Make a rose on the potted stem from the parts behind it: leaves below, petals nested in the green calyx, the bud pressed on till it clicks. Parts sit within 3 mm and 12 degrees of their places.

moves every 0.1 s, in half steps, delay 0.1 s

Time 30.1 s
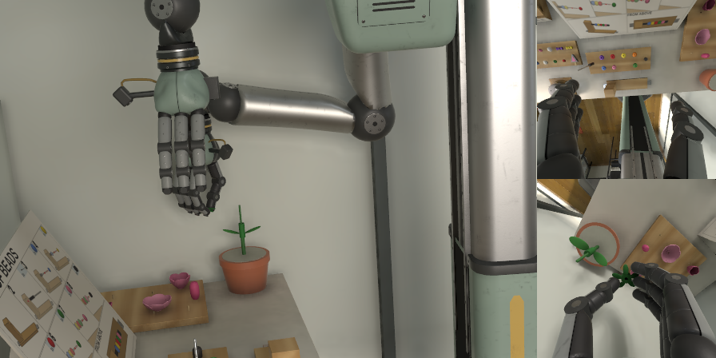C513 R455599622498600498436497423018t500481645i523515646m500517647r477515646e542562622 L462560521500600500503500600126t500576645i523426647m500426647r477426647e453455457

R551480519502472500500
R545488519502478500500
R535496514500486500500
R522500507500496498500
R510500503
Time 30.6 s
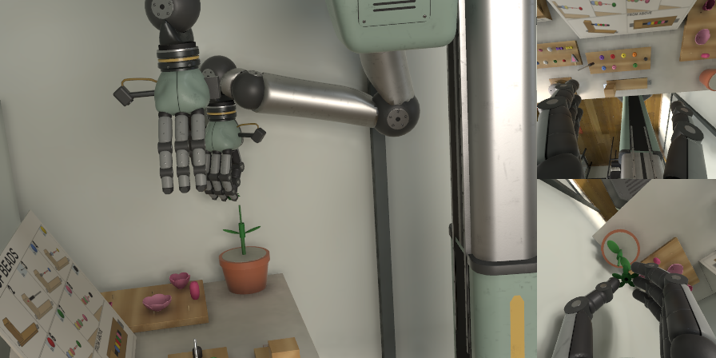C513 R467594627498600498457497410018t500481645i523515646m500517647r477515646e553560620 L462559521500600500503500600126t500576645i523426647m500426647r477426647e453455457

R504498500500500498500
hold
hold
hold
hold
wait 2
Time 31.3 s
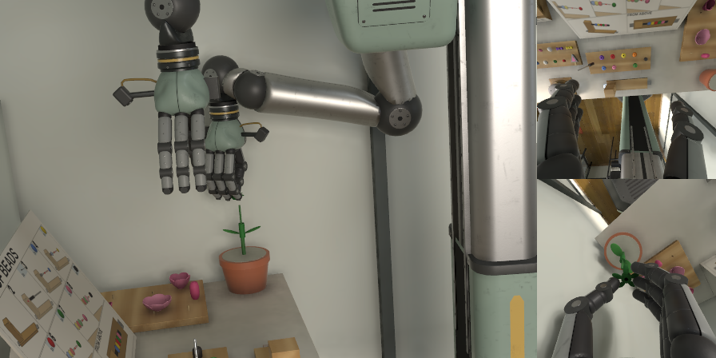C513 R468595627499600498457498410018t500481645i523515646m500517647r477515646e554560621 L462560521500600500503500600126t500576645i523426647m500426647r477426647e453455457

hold
R510500503
R518502505
R514502503
R506504500
R502508500
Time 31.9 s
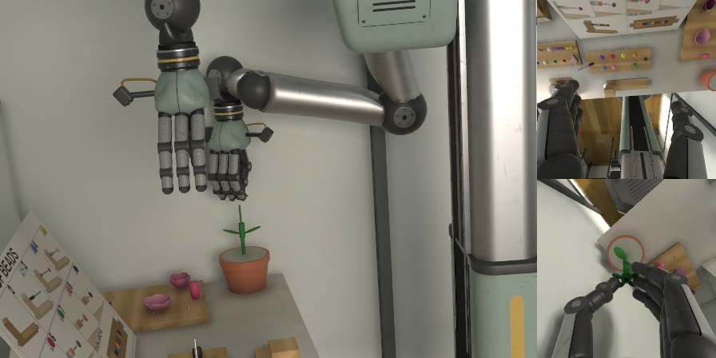C513 R470595628499600498457498410018t500481645i523515646m500517647r477515646e556560620 L462559521500600500503500600126t500576645i523426647m500426647r477426647e453455457

R502512500
R500512500
R500510500
R500508500
R502506500
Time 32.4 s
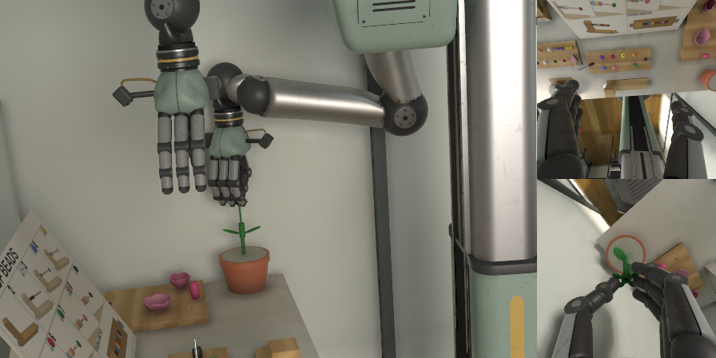C513 R470598628499600498457498410018t500481645i523515646m500517647r477515646e556560619 L462560521500600500503500600126t500576645i523426647m500426647r477426647e453455457

hold
hold
hold
R502510498
R504520498
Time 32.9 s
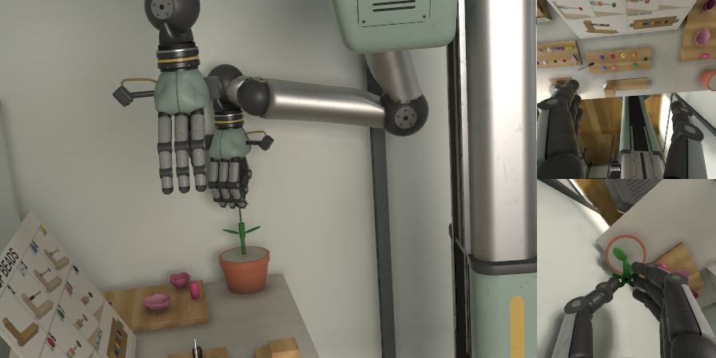C513 R470599628499600498457498410018t500481645i523515646m500517647r477515646e556560618 L462560521500600500503500600126t500576645i523426647m500426647r477426647e453455457

R504528498
R502532500t500502499m500497499
R502526500t500501500m500499500
R502514500t500499500m500501500
Ri500501500r500501500
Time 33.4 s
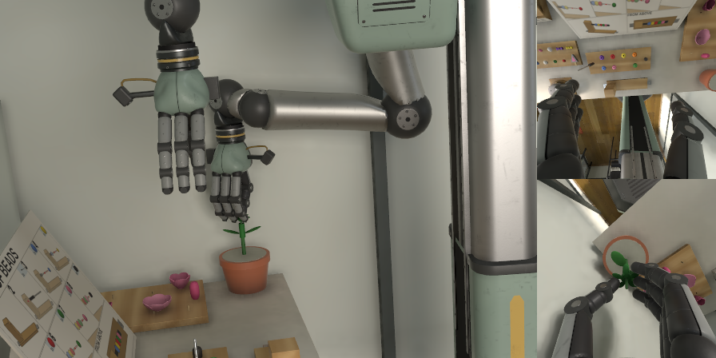C513 R470607628499600498457498410019t500481645i523515646m500518647r477515646e557561614 L462560521500600500503500600126t500576645i523426647m500426647r477426647e453455457

R502500498t500499500i500502500m500501500r500502500
Rt500498500m500501500
Rt500496500i500504500m500503500r500504500
Rt500493499i500507500m500506499r500507500
Rt500492499i500509500m500508499r500509500
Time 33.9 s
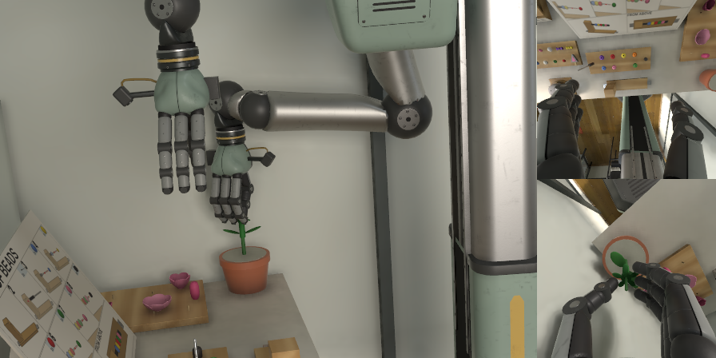C513 R470607628499600498457498410025t500478645i523518646m500520647r477518646e557561613 L462560521500600500503500600126t500576645i523426647m500426647r477426647e453455457

hold
Rt500497500
R502498500i500502500m500501500r500502500
R502488500t500496500i500505500m500504500r500505500
R498478498
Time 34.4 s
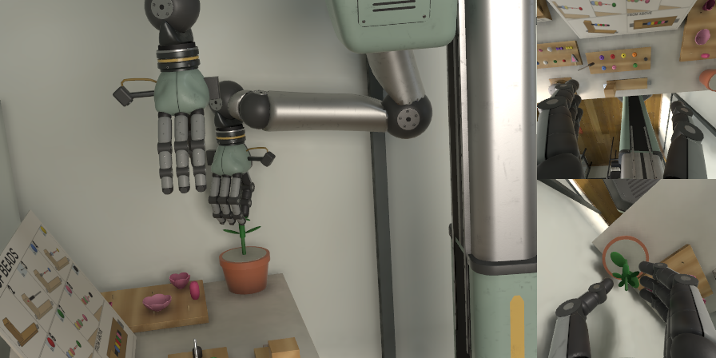C513 R470607628499600498457498410038t500472645i523526646m500527646r477526646e557561613 L462560521500600500503500600126t500576645i523426647m500426647r477426647e453455457

R487472491
R473472482
R456492471t500496500i500504500m500504500r500504500e453506521
R438514460t500493500i500507500m500507500r500507500
R425526451500502500500t500490500i500509500m500509500r500509500
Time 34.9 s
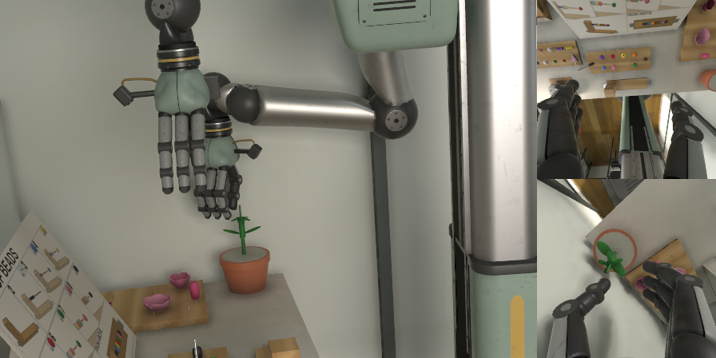C513 R462603623499600498457498410048t500467645i523532646m500532646r477532646e551561618 L462559521500600500503500600126t500576645i523426647m500426647r477426647e453455457

R421532447
R421534445500502502500
R425536447500502502500i500502500r500502500
R429542448500502502500
R437548450
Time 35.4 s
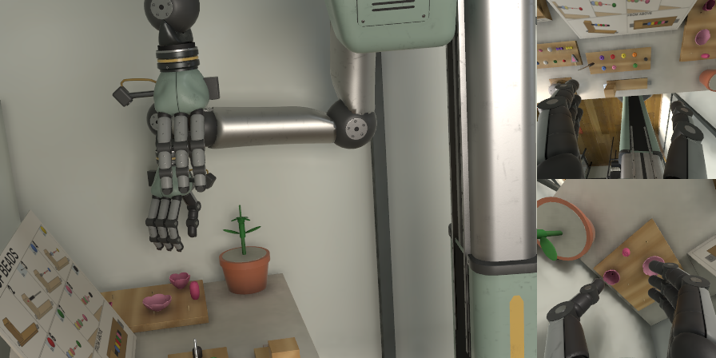C513 R440613609500600499455499411064t500458645i523540646m500540646r477540646e531563614 L462560521500600500503500600126t500576645i523426647m500426647r477426647e453455457

R453550455500502502500
R468550462
R482546471
R493538480500500500500
R499526488
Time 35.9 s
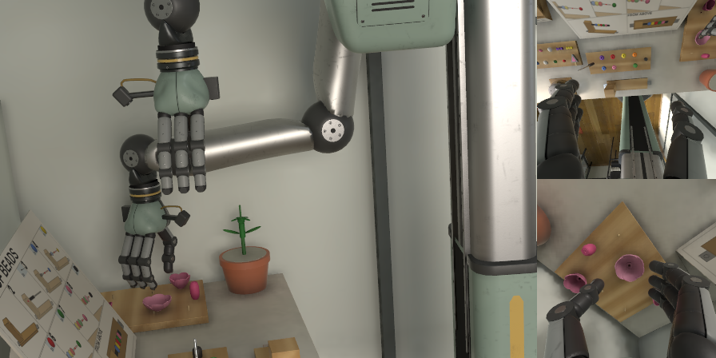C513 R429626598500600499454499411064t500458645i523540646m500540646r477540646e519562603 L462560521500600500503500600126t500576645i523426647m500426647r477426647e453454457

R502516494
hold
hold
hold
R502500500
hold
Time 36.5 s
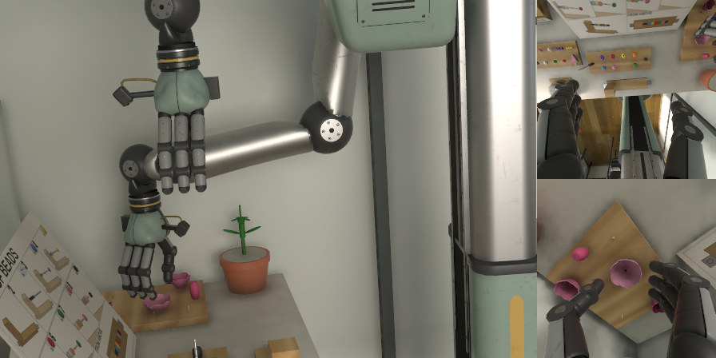C513 R429630597500600499454499411064t500458645i523540646m500540646r477540646e518562601 L462560521500600500503500600126t500576645i523426647m500426647r477426647e453454457

R500498500
hold
R500498500
R500498500e504502508
R500498500e505502510
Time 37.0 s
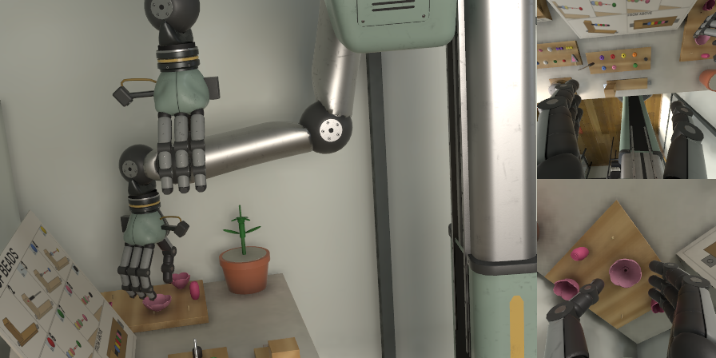C513 R429630596500600499454499411064t500458645i523540646m500540646r477540646e518562602 L462560521500600500503500600126t500576645i523426647m500426647r477426647e453455457

Re504500508
R504498500
R506500500
hold
R502498500
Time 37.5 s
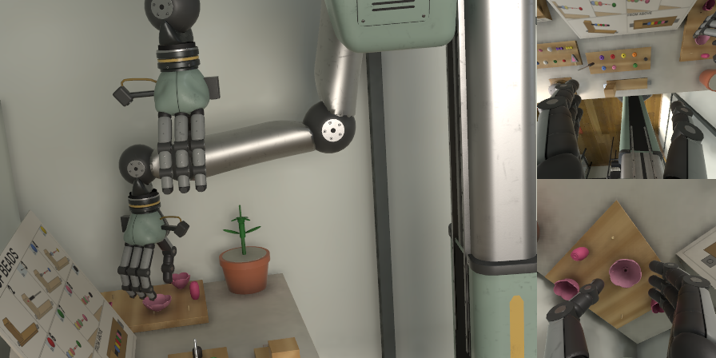C513 R429630596500600499454499411064t500458645i523540646m500540646r477540646e520562603 L462560521500600500503500600126t500576645i523426647m500426647r477426647e453454457

hold
hold
R502506502
R502516502
R502524502
R502528502t500502500i500498500m500498500r500498500
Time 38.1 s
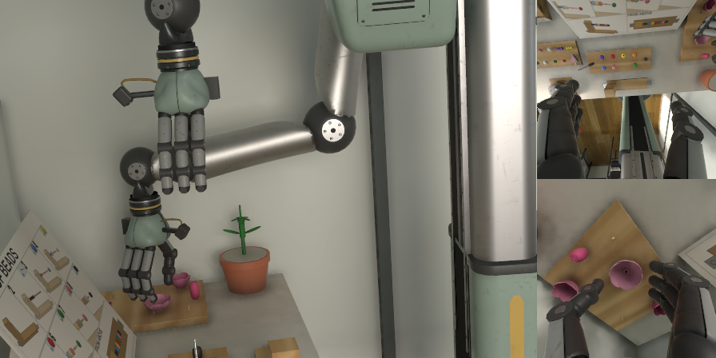C513 R429632597500600499454499411064t500458645i523540646m500540646r477540646e519562603 L462560521500600500503500600126t500576645i523426647m500426647r477426647e453454457

R502522500t500503500m500499500
R502512500t500504500m500498500
R502504500t500501500m500499500
hold
hold
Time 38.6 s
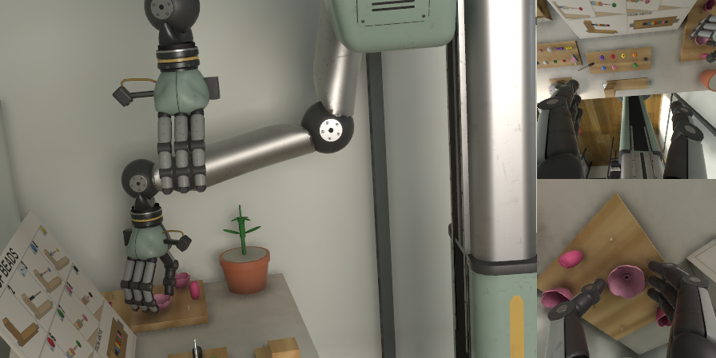C513 R429637597500600499454499411060t500460645i523538646m500538647r477538646e519562602 L462560521500600500503500600126t500576645i523426647m500426647r477426647e453454457

Rt500503500i500497500m500497500r500497500
Rt500505500i500495500m500495500r500495500
Ri500495500m500495500r500495500
Rt500505500i500495500m500495500r500495500
Rt500502500i500499500m500499500r500499500
Rt500503500m500498500
R502494500t500504500i500499500m500496500r500499500
R502484500i500499500r500499500
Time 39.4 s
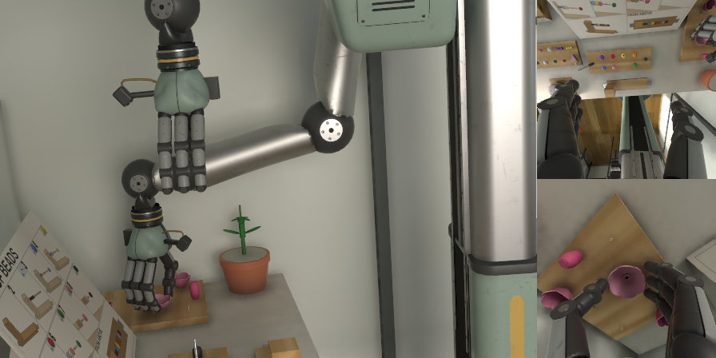C513 R429637597500600499454499411055t500463645i523533647m500536647r477533647e519562602 L462560521500600500503500600126t500576645i523426647m500426647r477426647e453454457

R502464504
R502442508m500495499
R501430512
R501428518
R513430525
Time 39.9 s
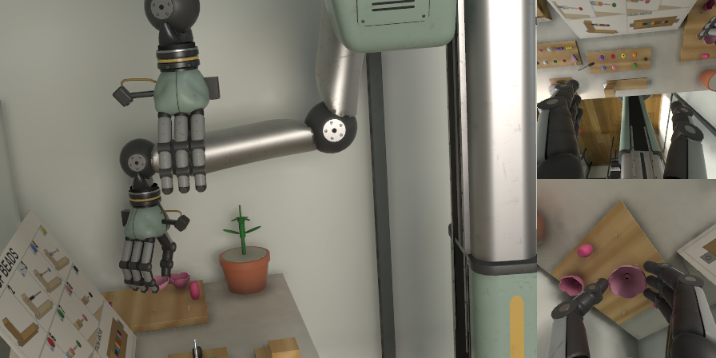C513 R429625598499600499454499411054t500464645i523532647m500536647r477532647e520562604 L462560521500600500503500600126t500576645i523426647m500426647r477426647e453454457

R528434530500498500500
R548436537e536504500
R564438542500498500500e548504497
R575444545e554504495
R579450545500498498500
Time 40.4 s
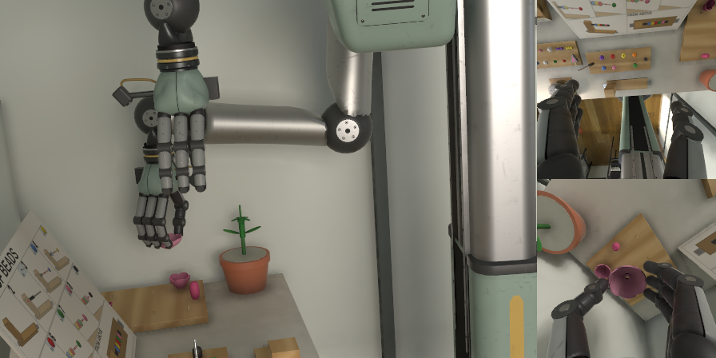C513 R439607607499600499455498411054t500464645i523532647m500536647r477532647e529563605 L462560521500600500503500600126t500576645i523426647m500426647r477426647e453454457

R581454545
R579456545
R576464543502498500500
R568474538
R558482534
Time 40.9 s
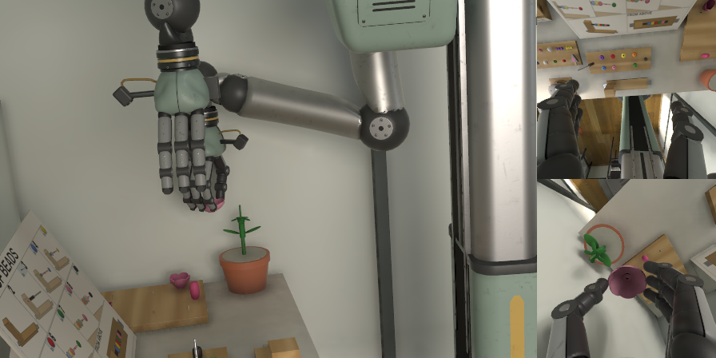C513 R462594621499600499457499410054t500464645i523532647m500536647r477532647e549562600 L462560521500600500503500600126t500576645i523426647m500426647r477426647e453455457

R546490529500500498500
R533496522
R521500513
R512500507
hold
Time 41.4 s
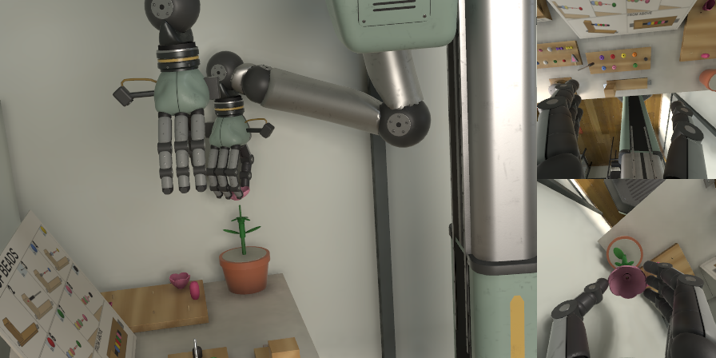C513 R471593626499600499457499410054t500464645i523532647m500536647r477532647e553561598 L462560521500600500503500600126t500576645i523426647m500426647r477426647e453455457

hold
R502500500
hold
hold
R504506502
R504514502
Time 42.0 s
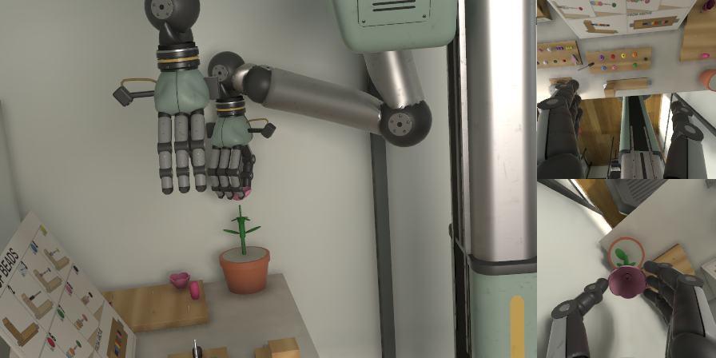C513 R472593627500600499457499410054t500464645i523532647m500536647r477532647e554561598 L462560521500600500503500600126t500576645i523426647m500426647r477426647e453455457

R502514502
R500510502
R500508500
R500506500
R502504500
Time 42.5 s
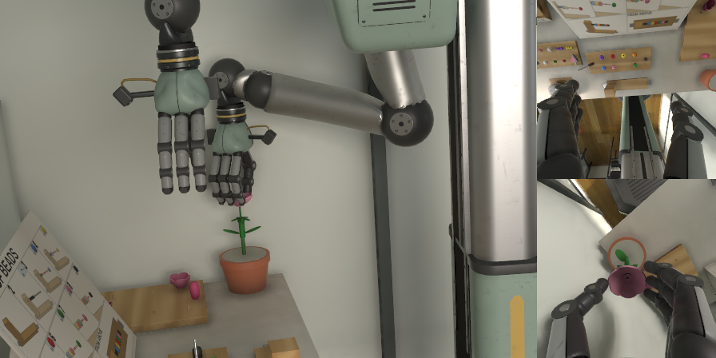C513 R472596627500600499457499410054t500464645i523532647m500536647r477532647e554561598 L462560521500600500503500600126t500576645i523426647m500426647r477426647e453455457

hold
hold
hold
R502504498
R502512498
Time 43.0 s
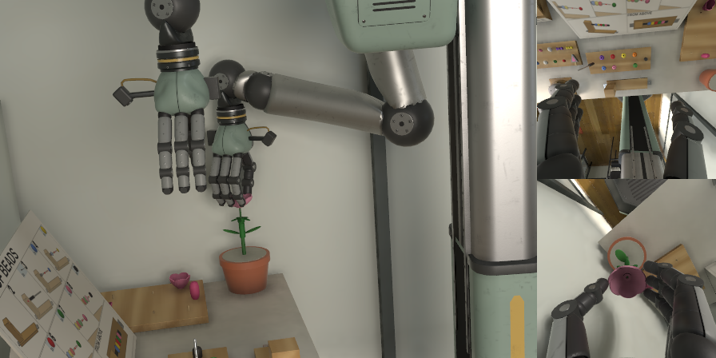C513 R472597627500600499457499410054t500464645i523532647m500536647r477532647e555561597 L462560521500600500503500600126t500576645i523426647m500426647r477426647e453455457

R504518500
R504520500m500497500
R502516500t500501500m500499500
R502508500t500499500m500501500
R502502500i500501500r500501500
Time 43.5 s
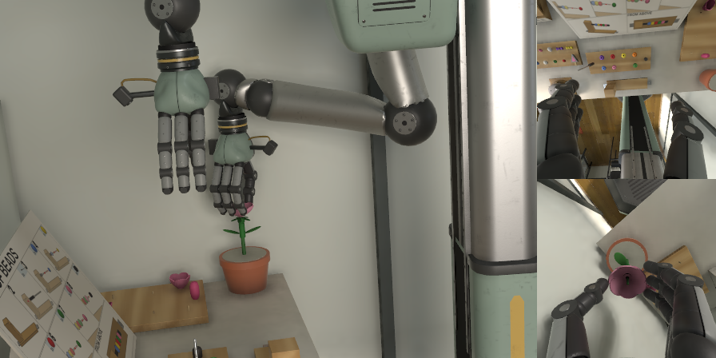C513 R472602627500600499457499410055t500464645i523532647m500537647r477532647e556561597 L462560521500600500503500600126t500576645i523426647m500426647r477426647e453455457

Rt500499500i500502500m500501500r500502500
Rt500498500m500501500
Rt500496500i500504500m500503500r500504500
Rt500496500i500504500m500504500r500504500
Ri500505500m500502500r500505500
Rm500500499
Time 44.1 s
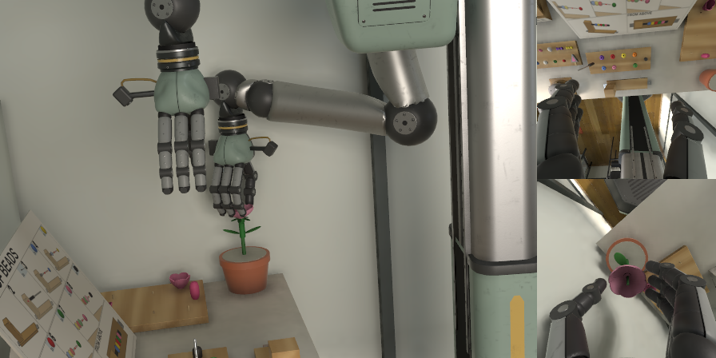C513 R472602627500600499457499410061t500461645i523536647m500540647r477536647e556561597 L462560521500600500503500600126t500576645i523426647m500426647r477426647e453455457

R500488500m500498500
R496478500m500499500
R480472499
R460474496t500502500i500498500m500498500r500498500
R438492494500502500500t500504500i500496500m500495500r500496500
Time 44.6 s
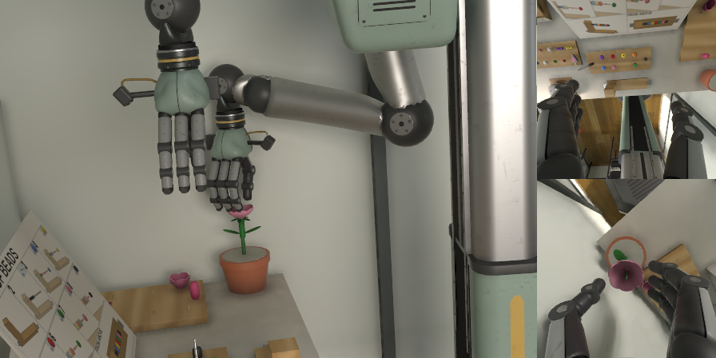C513 R469597627499600499457499410062t500459645i523539646m500539647r477539646e550562599 L462559521500600500503500600126t500576645i523426647m500426647r477426647e453455457

R422508493500504500500t500504499i500498500m500498500r500498500
R420516493500506500500t500501500
R426522494500508500500t500501500m500499500
R438532494500508502500t500503500i500498500m500498500r500498500
R448542495500508502500t500501500i500499500m500499500r500499500
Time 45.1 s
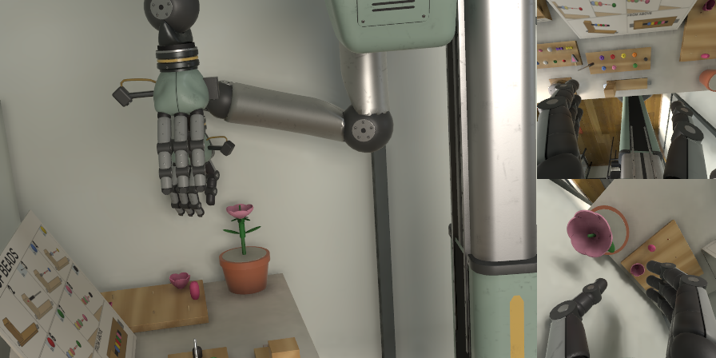C513 R450600626500600500453500412057t500462645i523537647m500537647r477537647e535564605 L462560521500600500503500600126t500576645i523426647m500426647r477426647e453455457

R458556495500508502500t500502500i500499500m500499500r500499500
R468568496500508502500t500501500i500499500m500499500r500499500
R478572497t500501500
R486570497500502502500t500499500
R494558498
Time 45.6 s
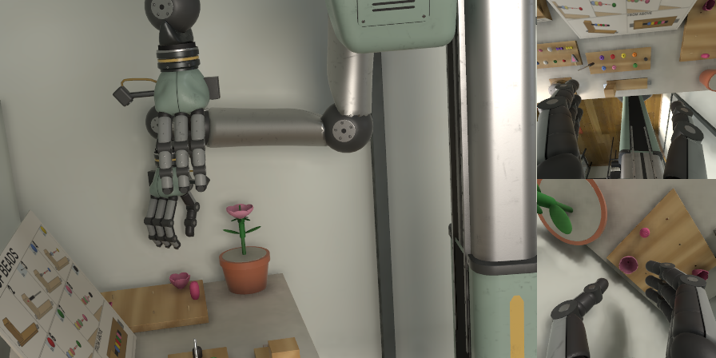C513 R438617625500600499447499415053t500464645i523535647m500535647r477535647e528563606 L462560521500600500503500600126t500576645i523426647m500426647r477426647e453455457

R500544500
R502528500
R502518500
hold
hold
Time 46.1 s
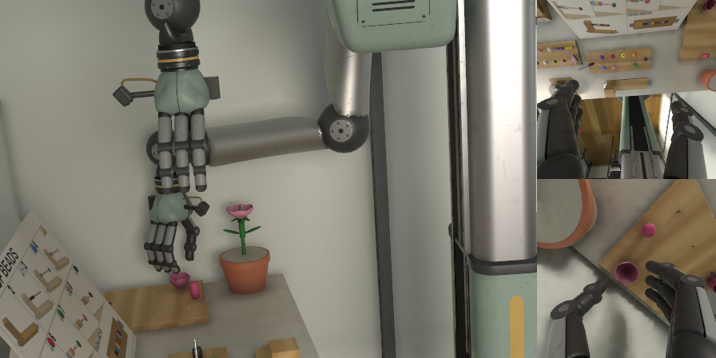C513 R437628624499600499446499416054t500463645i523535647m500535647r477535647e527563606 L462560521500600500503500600126t500576645i523426647m500426647r477426647e453455457

hold
hold
R502506498
R502516498
R500524500
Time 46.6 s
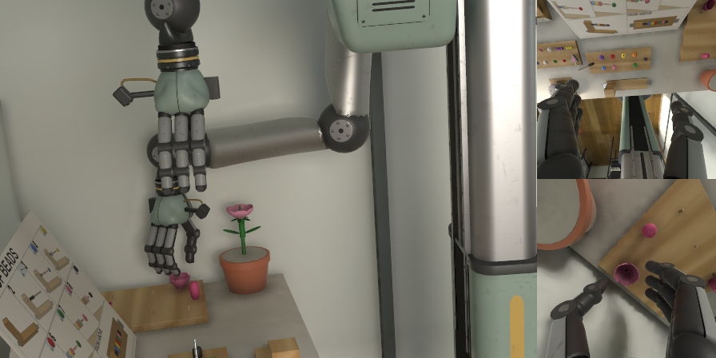C513 R437630624499600499446499416054t500463645i523535647m500535647r477535647e527563606 L462560521500600500503500600126t500576645i523426647m500426647r477426647e453455457

R500528500t500502500i500498500m500498500r500498500
R500522500i500499500m500499500r500499500
R502512500t500504500i500498500m500498500r500498500
R502504500t500501500i500499500m500499500r500499500
Rt500503500i500498500m500498500r500498500
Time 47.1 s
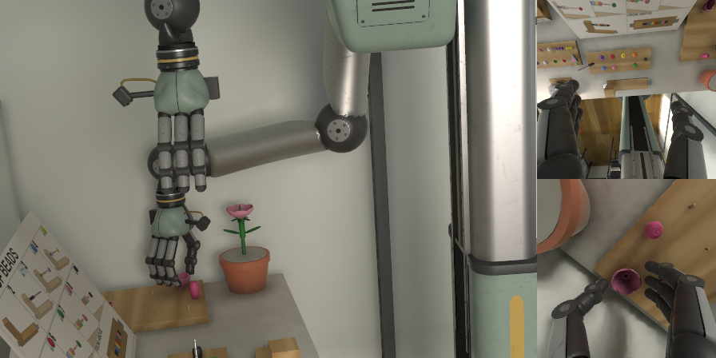C513 R437636624499600499446499416050t500466645i523533647m500533647r477533647e526563606 L462560521500600500503500600126t500576645i523426647m500426647r477426647e453455457

Rt500501500
Rt500505500i500495500m500495500r500495500
Rt500505500i500495500m500495500r500495500
Rt500505500i500495500m500495500r500495500
Rt500502500i500499500m500499500r500499500
Rt500503499m500498499
Rt500504499i500499500m500496499r500499500
R502490500
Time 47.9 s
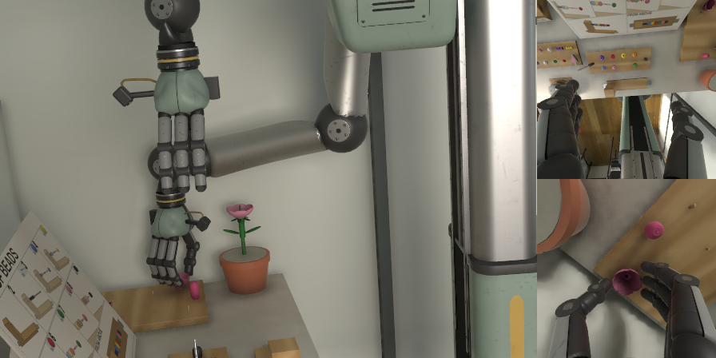C513 R437636624499600499446499416043t500470645i523528647m500530647r477528647e526563606 L462560521500600500503500600126t500576645i523426647m500426647r477426647e453455457

R502476500
R502456500
R502438500
R504424500
R508420500
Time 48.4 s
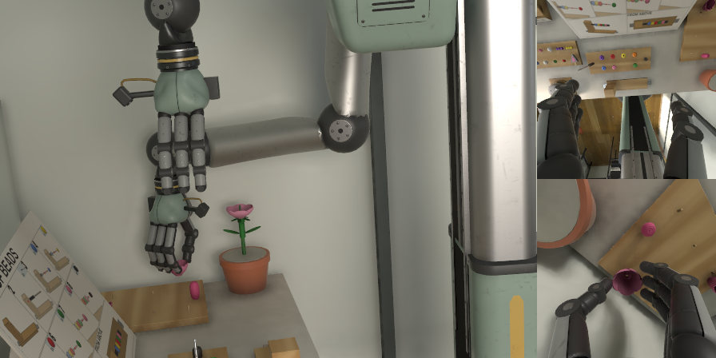C513 R437627624499600499447499416042t500470645i523527647m500530647r477527647e527563606 L462560521500600500503500600126t500576645i523426647m500426647r477426647e453455457

R522418501500498498500
R540420502500494498500
R558426503500492500500e538502494
R572432506498492500500e549500491
R578438507498492500500
